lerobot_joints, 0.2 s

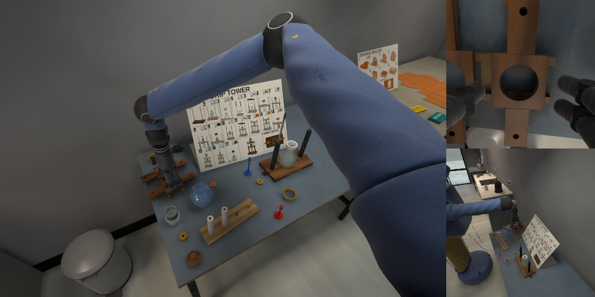R joints 99 6 -119 94 -62 7 -25, 723 110 67, -1 0 -100, -93 -38 1, 82, tips 0 -53 177, 15 51 178, -15 51 178. Torso joints 670. Base. Head -10 43. Camera 139 -17 771, 72 -13 -69, -18 -98 0
{"j1.pos": 98.8, "j2.pos": 5.7, "j3.pos": -118.9, "j4.pos": 93.5, "j5.pos": -61.8, "j6.pos": 7.1, "j7.pos": -24.9, "grip.pos": 54, "thumb_x.pos": 0.0, "thumb_y.pos": -52.7, "thumb_z.pos": 176.9, "index_x.pos": 15.2, "index_y.pos": 51.4, "index_z.pos": 178.5, "middle_x.pos": -15.2, "middle_y.pos": 51.4, "middle_z.pos": 177.9, "t1.pos": 670.3, "forward.pos": 0.0, "left.pos": 0.0, "turn_left.pos": 0.0, "pan.pos": -10.2, "tilt.pos": 43.1}

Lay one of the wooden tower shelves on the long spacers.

{"j1.pos": 98.0, "j2.pos": 5.5, "j3.pos": -119.2, "j4.pos": 92.9, "j5.pos": -61.4, "j6.pos": 6.6, "j7.pos": -25.2, "grip.pos": 54, "thumb_x.pos": 0.0, "thumb_y.pos": -53.0, "thumb_z.pos": 176.9, "index_x.pos": 15.2, "index_y.pos": 51.7, "index_z.pos": 178.5, "middle_x.pos": -15.2, "middle_y.pos": 51.7, "middle_z.pos": 178.0, "t1.pos": 670.3, "forward.pos": 0.0, "left.pos": 0.1, "turn_left.pos": 0.0, "pan.pos": -10.2, "tilt.pos": 43.1}
